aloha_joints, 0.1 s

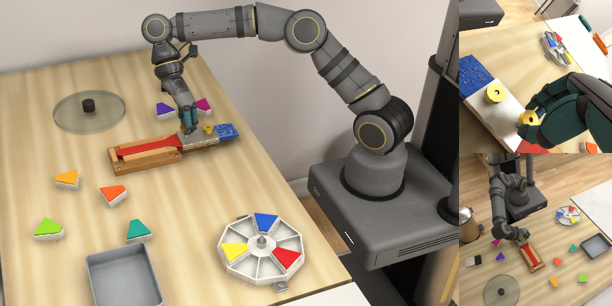R joints 59 46 47 61 2 100 -114, 451 -177 63, 0 0 -100, -10 99 0, 17, tips 12 24 104, 18 54 105, 3 55 105. Torso joints 348. Base. Camera 733 853 843, -27 -73 -63, -94 35 0
[1.031, 0.804, 0.814, 1.071, 0.036, 1.746, -1.984, 0.22, 0.012, 0.024, 0.104, 0.018, 0.054, 0.105, 0.003, 0.055, 0.105, 0.348, 0.000, 0.000, 0.000]

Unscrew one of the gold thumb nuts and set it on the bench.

[1.047, 0.766, 0.818, 1.093, 0.075, 1.716, -1.919, 0.03, 0.013, 0.039, 0.100, 0.018, 0.046, 0.102, 0.003, 0.050, 0.103, 0.348, 0.000, 0.000, 0.000]
